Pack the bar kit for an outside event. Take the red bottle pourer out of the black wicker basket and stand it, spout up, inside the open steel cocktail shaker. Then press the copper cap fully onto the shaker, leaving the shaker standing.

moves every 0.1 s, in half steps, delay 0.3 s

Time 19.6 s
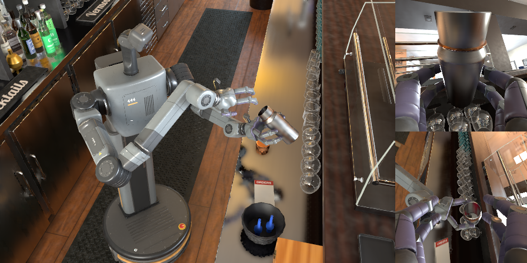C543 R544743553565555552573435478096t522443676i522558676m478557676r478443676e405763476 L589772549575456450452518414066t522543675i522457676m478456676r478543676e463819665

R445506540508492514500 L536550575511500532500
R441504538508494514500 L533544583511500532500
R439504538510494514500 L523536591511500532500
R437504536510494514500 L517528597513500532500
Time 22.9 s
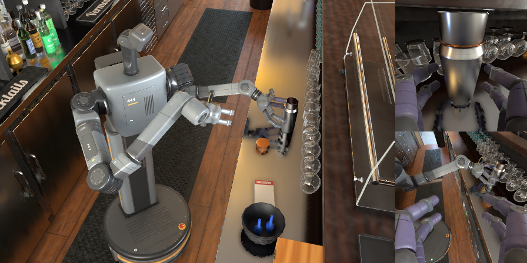C543 R517759557532563571591500459096t522443676i522558676m478558676r478443676e396772473 L609809610578534448444500417098t522559676i522441676m478441676r478558676e447815669

L471408519502506502500e609478542
L486402512504508504500e630470548
L496400508504510506500
L498398506504510504500
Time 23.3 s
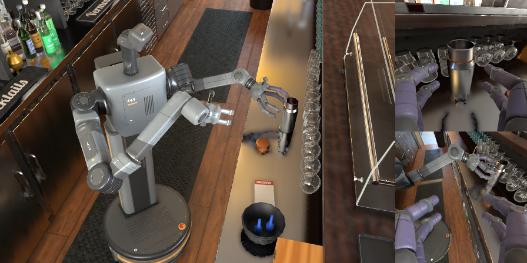C543 R517758557532563571591499459096t522443676i522558676m478558676r478443676e396772473 L600794616577535447443501418099t522559676i522441676m478441676r478559676e443811673

L496398504506510504500
L490398494506512504500
L483408479506512506500e654454509
L470448451504512506500e630470494
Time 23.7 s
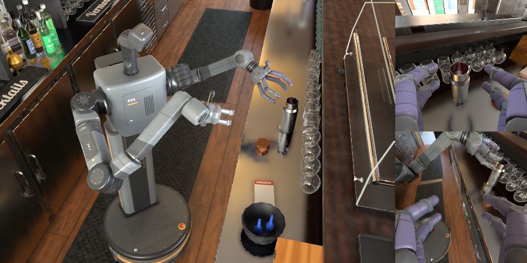C543 R517759557532563571591500459096t522443676i522558676m478558676r478443676e396772473 L599770617571542443437502422099t522559676i522441676m478441676r478559676e461801684

L460486425504512506500e592468499
L457510415506510504500
L453512414506510504500
L451514416504512506500
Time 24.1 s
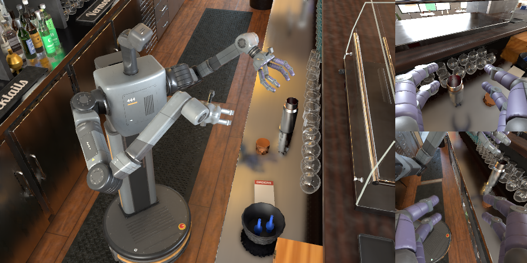C543 R517759557533563571591500458096t522443676i522558676m478558676r478443676e395772473 L595756608563549440430502428099t522559676i522440676m478441676r478559676e477796685

L453514416504512506500e589482481
L455518416504512506500e591484477
L457524419506512506500e580470487
L468550443506512506500e550474496
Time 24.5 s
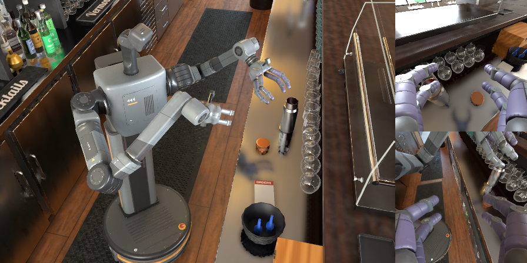C543 R517758557533563571591500459096t522443676i522558676m478558676r478443676e395772473 L586760588556555438425503434099t522559676i522440676m478441676r478559676e484794685

L479574471506512506500
L488588494504512506500
L494592502504512506500
L496594504504512508500
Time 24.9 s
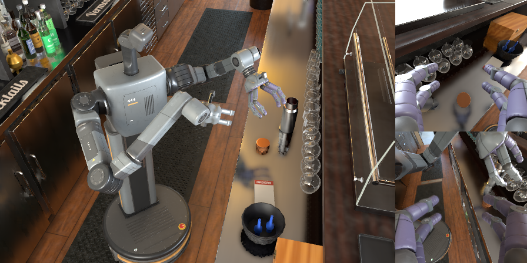C543 R517759557532563571591500459096t522443676i522558676m478558676r478443676e396772473 L580768573550560437420503439099t522559676i522440676m478441676r478559676e489793684

L496592504506510508500e527510485
L494578502504508504500e533522473
L492560500502506504500e543514477
L492532500502504502500e555500484
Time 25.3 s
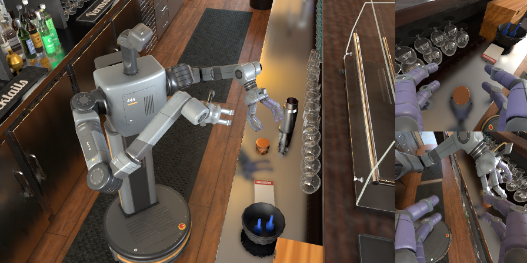C543 R517758557533563571591500459096t522443676i522558676m478558676r478443676e396772473 L579789572541565436415501447099t522559676i522440676m478441676r478559676e480795686

hold
hold
hold
hold
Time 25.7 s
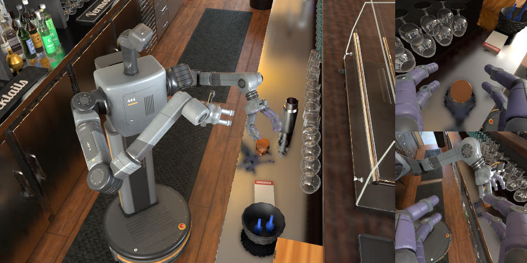C543 R517758557533563571591500459096t522443676i522558676m478558676r478443676e395771473 L579803572537568437413501451099t522559676i522440676m478441676r478559676e475799684

hold
L494496502
L494494504
L494494504
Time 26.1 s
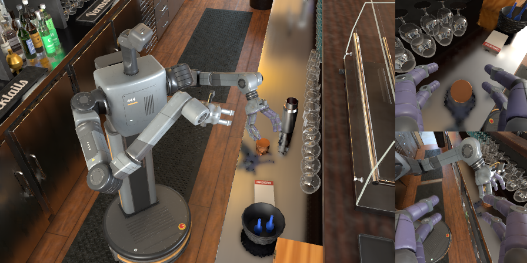C543 R517759557533563571591500459096t522443676i522558676m478558676r478443676e395772473 L579803572536568437413500450099t522559676i522440676m478441676r478559676e475799684

L494496502
hold
L494498500
hold
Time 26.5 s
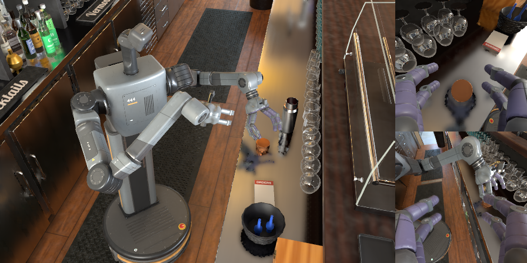C543 R517758557533563571591500459096t522443676i522558676m478558676r478443676e395772473 L579802573537568437413500450099t522559676i522440676m478441676r478559676e475799684

L492510500t500494500i500504500m500505500r500495500
L490536500
L490558502i500504500r500495500
L490566502i500504500m500505500r500496500
L490560502i500504500
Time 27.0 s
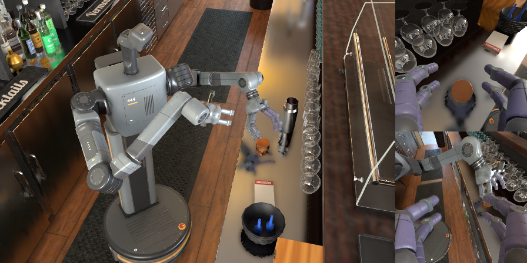C543 R517759557532563571591500459096t522443676i522558676m478558676r478443676e395771473 L579804572537568437413501450095t522556676i522442676m478443676r478557676e474799684

L492548502i500502500r500497500
L492534502t500496500i500507500m500507500r500492500
L492516502t500499500i500502500m500502500r500498500
Lt500499500m500499500r500502500
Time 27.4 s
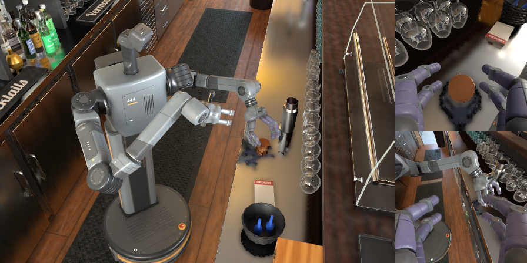C543 R517758557532563571591500459096t522443676i522558676m478558676r478443676e395771473 L578815572537568436413501451088t522554676i522446676m478448676r478553676e469800684

L494502502
Lr500502500
hold
hold
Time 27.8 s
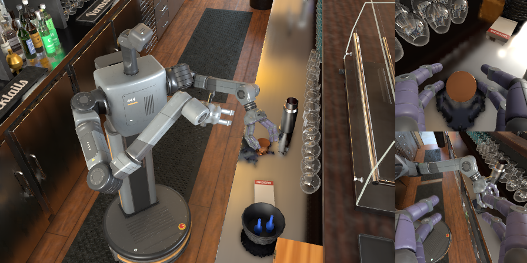C543 R517758557532563571591500459096t522443676i522558676m478558676r478443676e395771473 L578820572537568436413501451082t522552676i522450676m478451676r478549676e467801684

L492504502
L492506502
hold
hold
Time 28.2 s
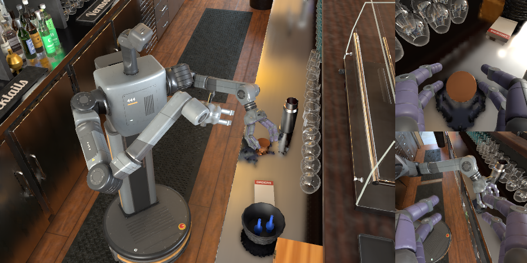C543 R517759557532563571591500459096t522443676i522558676m478558676r478443676e396771473 L578820572536568436413501451083t522552676i522449676m478449676r478551676e467801684

L494502502
Lt500497500i500503500m500503500r500497500
Lt500488500i500512500m500512500r500488500
Lt500488500r500488500
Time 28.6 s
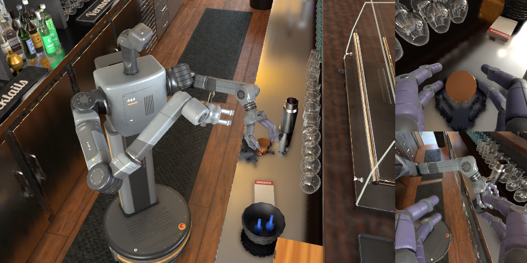C543 R517758557532563571591500459096t522443676i522558676m478558676r478443676e396771473 L578820572536568436413501451083t522552676i522449676m478449676r478551676e467801684

Lt500488500i500512500m500512500r500488500
Lt500498499i500504499m500504499r500496499
Lt500492498i500513497m500515497r500485497
Lt500484495i500525492m500529492r500471492
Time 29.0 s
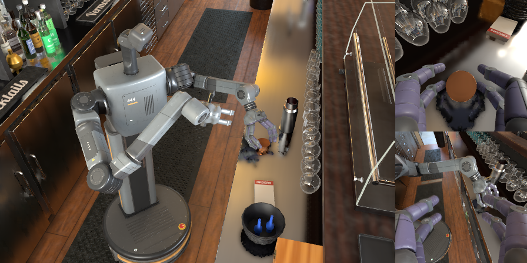C543 R517759557532563571591500459096t522443676i522558676m478558676r478443676e396771473 L578820572536568436413501451064t522542676i522458676m478458676r478543676e467801684

Lt500478493i500533488m500539487r500461487
Lt500485495i500522492m500537488r500463488
Lt500512505i500481507m500506500r500494500
L494500502m500507501r500493501
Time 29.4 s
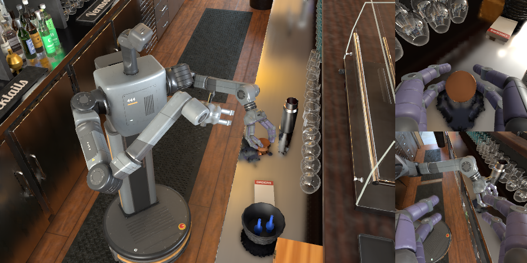C543 R517759557532563571591500459096t522443676i522558676m478558676r478443676e396771473 L578820572536568436413501451027t522526672i522480671m478460676r478540675e467801684

L494478502498496502500m500509500r500491500
L494450502498494502500i500491502m500511500r500489500
L492424500500492500500m500512499r500487499
L492406500500490500500m500513498r500486498
